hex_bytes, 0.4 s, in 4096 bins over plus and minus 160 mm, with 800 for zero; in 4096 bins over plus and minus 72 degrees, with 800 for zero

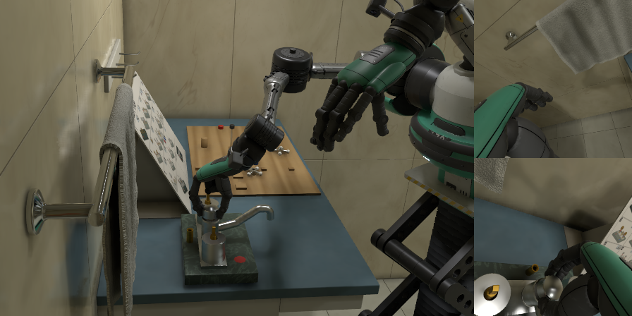R -28 565 1019, 1 100 0, -93 1 38, 26, tips 16 26 124, 24 67 125, 6 68 125, -10 42 56, -22 41 51. L 182 267 734, 0 100 0, 89 0 45, 96, tips 15 12 123, 21 -106 124, 4 -106 125, -13 -107 122, -28 -104 102. Base. Camera 669, 2 39 92, 100 -5 0

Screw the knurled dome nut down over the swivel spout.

7FC7FD7F27F5807A5CE0E8008008008008008008008008008008008007F78177F7800800800800800800000800800800800800800800800800800800800800800800800800800
